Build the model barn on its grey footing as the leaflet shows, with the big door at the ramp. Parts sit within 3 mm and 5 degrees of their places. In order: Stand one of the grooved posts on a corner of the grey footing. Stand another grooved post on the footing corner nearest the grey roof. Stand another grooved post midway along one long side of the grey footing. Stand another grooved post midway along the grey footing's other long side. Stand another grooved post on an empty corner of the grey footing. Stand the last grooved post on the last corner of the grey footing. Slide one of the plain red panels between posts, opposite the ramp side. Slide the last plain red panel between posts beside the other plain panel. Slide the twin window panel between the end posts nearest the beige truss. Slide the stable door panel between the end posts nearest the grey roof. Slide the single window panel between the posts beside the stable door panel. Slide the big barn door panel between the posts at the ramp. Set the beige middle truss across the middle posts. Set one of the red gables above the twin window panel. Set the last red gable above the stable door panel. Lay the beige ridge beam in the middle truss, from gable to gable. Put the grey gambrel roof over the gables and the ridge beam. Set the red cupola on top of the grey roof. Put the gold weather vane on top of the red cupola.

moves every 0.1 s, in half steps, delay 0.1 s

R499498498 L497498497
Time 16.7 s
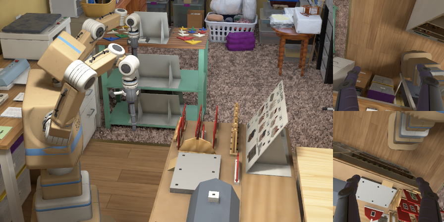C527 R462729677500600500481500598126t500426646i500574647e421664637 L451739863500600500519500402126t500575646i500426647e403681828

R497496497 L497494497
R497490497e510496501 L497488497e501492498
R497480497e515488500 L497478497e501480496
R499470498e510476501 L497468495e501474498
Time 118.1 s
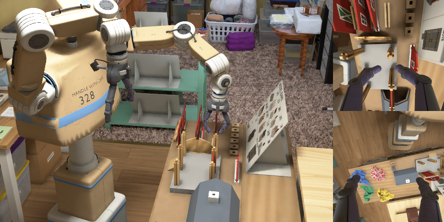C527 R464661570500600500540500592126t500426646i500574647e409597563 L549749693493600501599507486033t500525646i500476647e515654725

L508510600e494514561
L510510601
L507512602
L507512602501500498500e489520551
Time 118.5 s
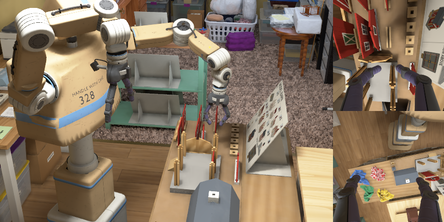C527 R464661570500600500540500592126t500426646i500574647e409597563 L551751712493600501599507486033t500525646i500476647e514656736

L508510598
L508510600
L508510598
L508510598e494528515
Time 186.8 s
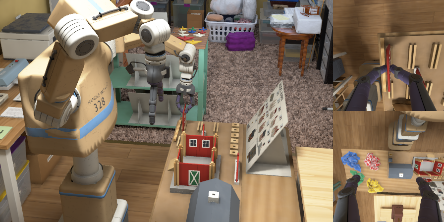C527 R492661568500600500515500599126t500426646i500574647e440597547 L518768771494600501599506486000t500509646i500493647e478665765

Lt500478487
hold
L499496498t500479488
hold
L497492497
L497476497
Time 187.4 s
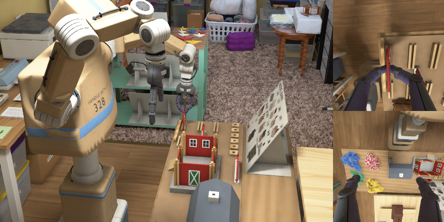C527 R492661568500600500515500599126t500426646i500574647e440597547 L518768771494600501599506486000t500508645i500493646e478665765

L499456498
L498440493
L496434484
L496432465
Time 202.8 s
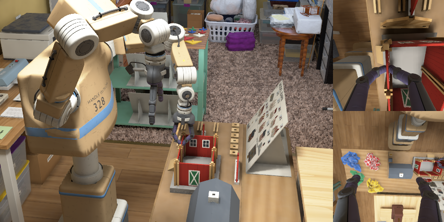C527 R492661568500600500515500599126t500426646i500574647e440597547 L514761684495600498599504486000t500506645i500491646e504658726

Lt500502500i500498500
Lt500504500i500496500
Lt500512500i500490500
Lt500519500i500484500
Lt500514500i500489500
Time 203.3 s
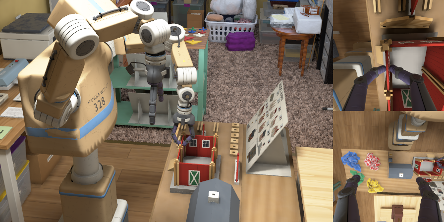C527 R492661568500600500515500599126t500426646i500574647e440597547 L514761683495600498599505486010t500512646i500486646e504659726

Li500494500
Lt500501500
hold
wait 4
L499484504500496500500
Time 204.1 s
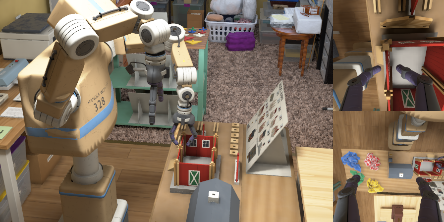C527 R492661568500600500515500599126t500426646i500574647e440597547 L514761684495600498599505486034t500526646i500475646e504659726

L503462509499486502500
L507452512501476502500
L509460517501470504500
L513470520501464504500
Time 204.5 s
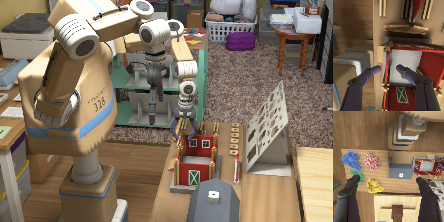C527 R492661568500600500515500599126t500426646i500574647e440597547 L515754686494600498600506499034t500526646i500475646e503655729

L512482522501462504500
L513490520501464504500
L512494522501464504500
L512496522499464504500
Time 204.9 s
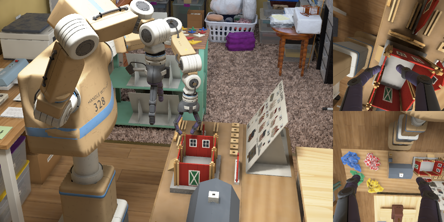C527 R492661568500600500515500599126t500426646i500574647e440597547 L518751690492600496596509526034t500526646i500475646e501654733

L512496522499462504500
L511496520499464504500
L513496520499464504500
L513496520499462504500e495498511
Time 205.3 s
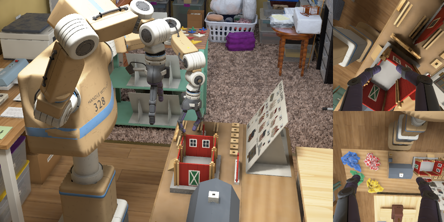C527 R492661568500600500515500599126t500426646i500574647e440597547 L521750695490599492585512551034t500526646i500475646e499655738

L510496522497462503500e492500514
L513496520497464503500
L510500522497464503500
L512504522497462503500
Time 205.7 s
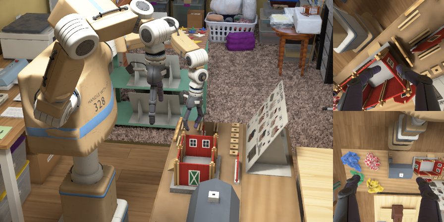C527 R492661568500600500515500599126t500426646i500574647e440597547 L525750700490599488567516573034t500526646i500475646e498655742

L512506522497462503500
L510510522497464503500
L511514520498464501500
L511520520496464501500
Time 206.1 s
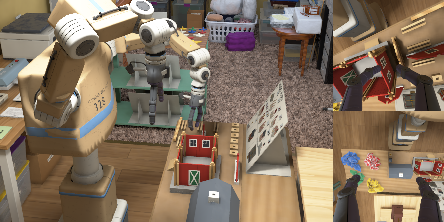C527 R492661568500600500515500599126t500426646i500574647e440597547 L528753705491598483544520588034t500526646i500475646e495658746

L512530522496462501500
L509538517498468501500
L505542510498480499500
L501532504499490498500
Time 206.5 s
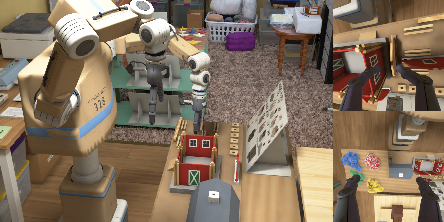C527 R492661568500600500515500599126t500426646i500574647e440597547 L530760709495597478520522595034t500526646i500475646e493664749

L498514501
L496500499
hold
hold
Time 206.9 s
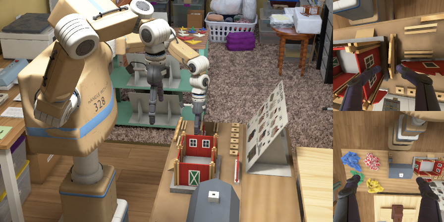C527 R492661568500600500515500599126t500426646i500574647e440597547 L531764709496597478518523596034t500526646i500475646e493667749

hold
hold
L497496497
hold
L499496498
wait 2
L497512497t500496500i500504500
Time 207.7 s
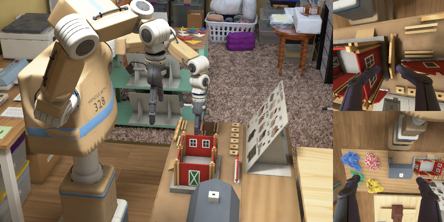C527 R492661568500600500515500599126t500426646i500574647e440597547 L531764709496597478518523596034t500526646i500475646e493667749

L497528497
L498534499t500496500i500504500
L498536499500498500500t500496500i500504500
L499532498t500496500i500504500
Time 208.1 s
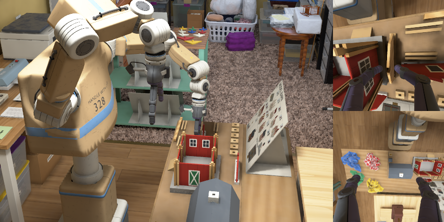C527 R492661568500600500515500599126t500426646i500574647e440597547 L531770709496597478518523596026t500521646i500479646e494670747

L498526499t500496500i500504500
L499514504t500496500i500504500
L498502508t500496500i500504500
L499498510t500496500i500504500
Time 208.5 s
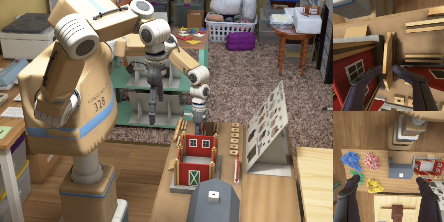C527 R492661568500600500515500599126t500426646i500574647e440597547 L531776709496597478517523596016t500516646i500484646e494674745

L500496508t500496500i500504500
L498496506t500496500i500504500
Lt500496500i500504500
Lt500496500i500504500
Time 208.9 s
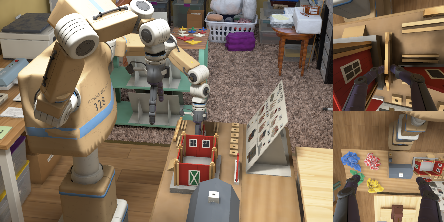C527 R492661568500600500515500599126t500426646i500574647e440597547 L531776711496597478517523596006t500511646i500488646e494674746

Lt500496500i500504500
Lt500497499i500506498
Lt500489494i500518490
Lt500481489i500529482
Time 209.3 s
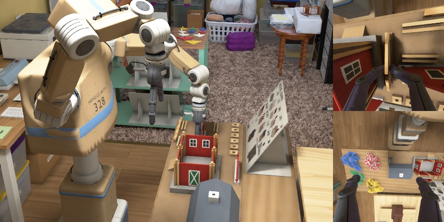C527 R492661568500600500515500599126t500426646i500574647e440597547 L531776711496597478517523596002t500509646i500490647e494674746

Lt500479487i500531480
Lt500479488i500531481
L499492498
L499470496t500480489
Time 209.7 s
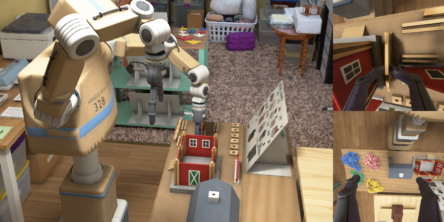C527 R492661568500600500515500599126t500426646i500574647e440597547 L531776711496597478517523596000t500507645i500491645e494674746

L497442495e502462509
L497416491502500501500
L496398486
L496390484502500501500
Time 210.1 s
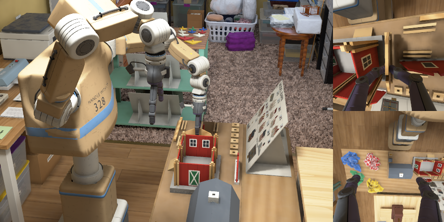C527 R492661568500600500515500599126t500426646i500574647e440597547 L531762710497598478517522596000t500507645i500491645e493667749

L497388482
L496386480
L495396476504500501500
L494440457506500502500
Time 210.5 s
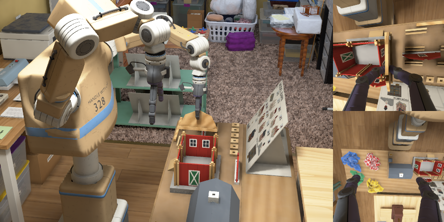C527 R492661568500600500515500599126t500426646i500574647e440597547 L531736706498598480517520596000t500507645i500491645e491652751

L492490435508498502500e531486451
L491506410508498500500
L491502391511498499500
L488498386511498499500e543488396
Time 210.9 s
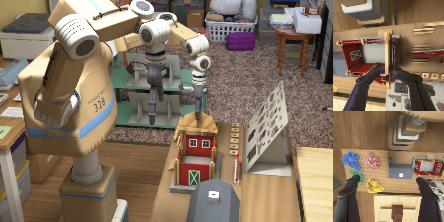C527 R492661568500600500515500599126t500426646i500574647e440597547 L530736691497599485516515598000t500507645i500491645e497651742

L489496388511498497500e535482387
L491496412509498498500e522486404
L492498435507498498500
L495502469
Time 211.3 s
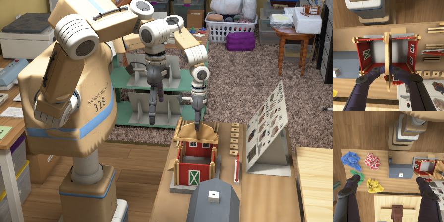C527 R492661568500600500515500599126t500426646i500574647e440597547 L529736670498600493514507599000t500507645i500491645e504648720

L496506493
L498506501
L499502502
L498500501
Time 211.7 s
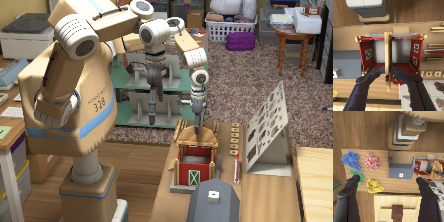C527 R492661568500600500515500599126t500426646i500574647e440597547 L529737667499600494514506599000t500507645i500491645e505648716

hold
hold
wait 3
L497498503
hold
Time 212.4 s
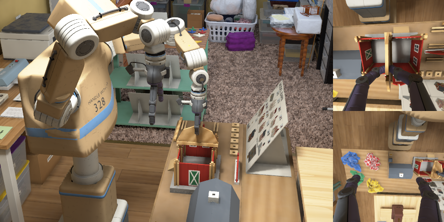C527 R492661568500600500515500599126t500426646i500574647e440597547 L529737667499600494514506599000t500507645i500491645e505649716

hold
L498496501
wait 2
L498502499
L498506499502500501500
L496508499
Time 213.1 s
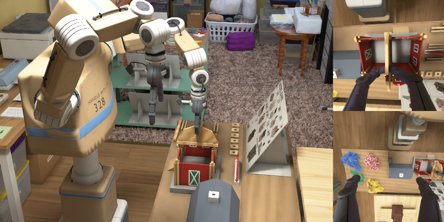C527 R492661568500600500515500599126t500426646i500574647e440597547 L529738668499600494514506599000t500507645i500491645e505649716

L496510499
L498512501
L498512501
L498512501
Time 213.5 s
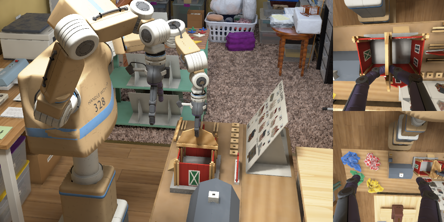C527 R492661568500600500515500599126t500426646i500574647e440597547 L529741667499600495514506599000t500507645i500491645e505651715

L498510501
L496506501
hold
L498502501
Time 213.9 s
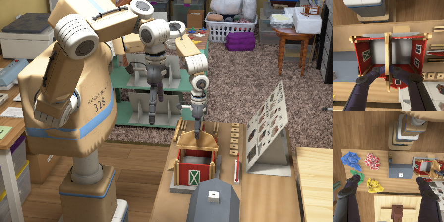C527 R492661568500600500515500599126t500426646i500574647e440597547 L529743667499600495514506599000t500507645i500491645e505652715

hold
Lt500485492i500524487
Lt500495498i500509497
Lt500501500i500499500
Lt500503500i500497500
Lt500505500i500495500
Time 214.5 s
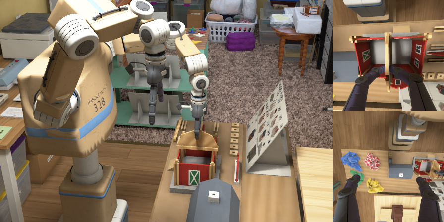C527 R492661568500600500515500599126t500426646i500574647e440597547 L529743667499600495514506599003t500509645i500489646e505652715

Lt500516500i500485500
Lt500515501
Lt500510501i500491501
hold
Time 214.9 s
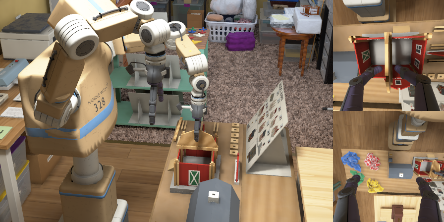C527 R492661568500600500515500599126t500426646i500574647e440597547 L529743667499600495514506599031t500524646i500477646e505652715

hold
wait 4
L498494501
L498476501
L496454501
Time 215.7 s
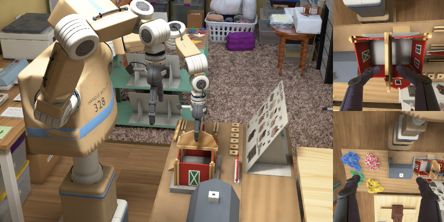C527 R492661568500600500515500599126t500426646i500574647e440597547 L529742668499600495514506599034t500525646i500475647e505652715

L498440501e494460500
L498436506500504500500e490448499
L500450521500514500500e488456513
L505470539500524500500e489474522
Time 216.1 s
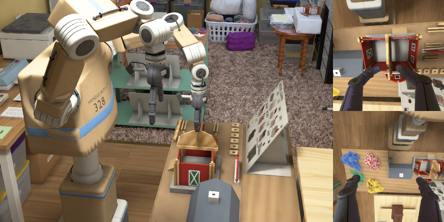C527 R492661568500600500515500599126t500426646i500574647e440597547 L529731668499600494516506598034t500525646i500475647e504644716

L507498552500532500500
L507520561500538500500
L507530562500540500500
L508532559500538500500
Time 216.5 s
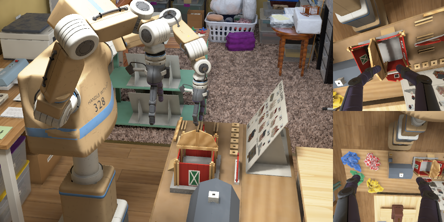C527 R492661568500600500515500599126t500426646i500574647e440597547 L531732680498600494541506591034t500525646i500475647e502641723

L508532559501536498500
L506530558501538498500
L505530560502538501500
L508532559502538501500
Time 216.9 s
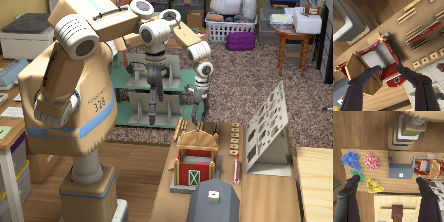C527 R492661568500600500515500599126t500426646i500574647e440597547 L533739693496600495565506576034t500525646i500475647e501644730

L508532559501538498500e498530522
L508530559501538498500e496536528
L506530558501536498500e495532524
L506530558501536498500e494528519
